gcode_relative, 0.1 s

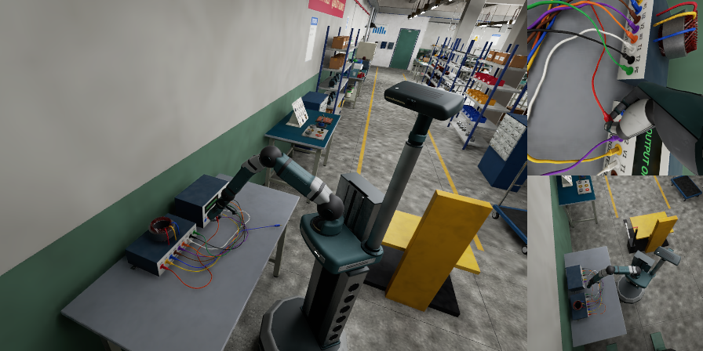R 466 -447 83, -29 -46 -84, 94 4 -34, 0, tips 15 37 124, 16 59 125, 7 45 63. Base. Camera 698 741 1108, -33 -79 -51, -94 34 8

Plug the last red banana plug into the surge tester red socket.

G91 G1 X-3.2 Y-2.3 Z1.3 A0.4 B3.3 C5.1 S0.5
